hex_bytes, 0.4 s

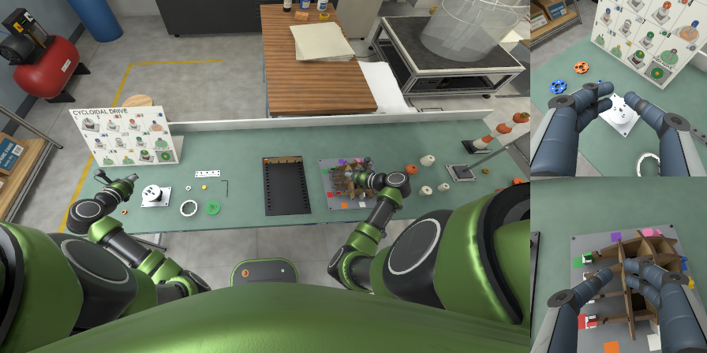R 407 797 444, 7 74 67, 100 -7 -2, 13, tips 0 -16 145, 12 14 146, -12 14 146. L -531 665 330, -47 64 60, 78 0 62, 13, tips 0 15 145, 12 -14 146, -12 -14 146. Base. Camera 921, 0 89 47, 100 0 0

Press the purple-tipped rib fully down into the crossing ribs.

7B17F9857800800800E5E800800800800800800800800800800800800800800800E5F800800800800800800800800800800800800
